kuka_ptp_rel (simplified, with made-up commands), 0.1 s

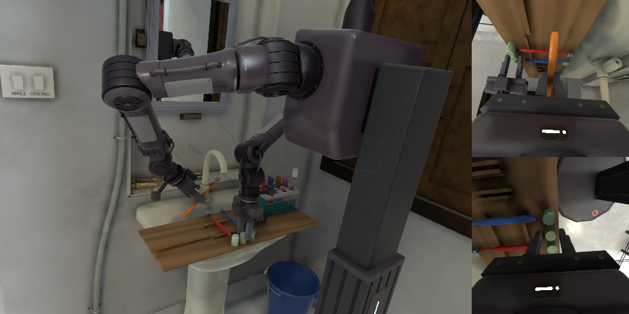R joints 65 -6 -121 83 -60 -21 92, 275 70 45, 0 -1 -100, -100 3 0, 34. L joints 70 62 -114 96 -26 25 32, 404 175 137, -2 -71 -71, 100 -2 0, 11. Torso joints 829. Base. Camera -432 693 623, 75 -58 -31, -58 -81 11

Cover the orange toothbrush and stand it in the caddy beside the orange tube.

R: PTP_REL {A1 -0.19, A2 -0.10, A3 -0.11, A4 -0.30, A5 0.16, A6 -0.02, A7 -0.17}
L: GRIP(0.0)
